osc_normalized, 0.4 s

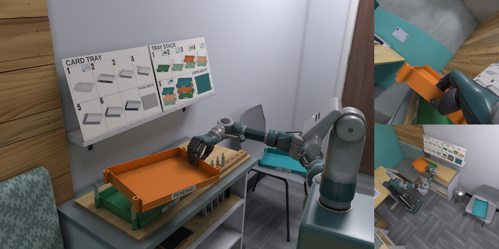R 540 -278 971, 17 65 -74, 15 72 67, 5, tips 15 34 124, 21 57 126, 4 50 123, -13 49 121, -27 54 109. Base. Camera 65 740 1566, 42 -83 -36, -89 -45 0

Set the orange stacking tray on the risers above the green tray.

[0.001, -0.005, -0.002, 0.000, 0.000, 0.000, 1.00, 0.000, 0.000, 0.000, 0.000, 0.000, 0.000, 0.000, 0.000, 0.000, 0.000, 0.000, 0.000, 0.000, 0.000, 0.000, 0.095, -0.244, 0.069]
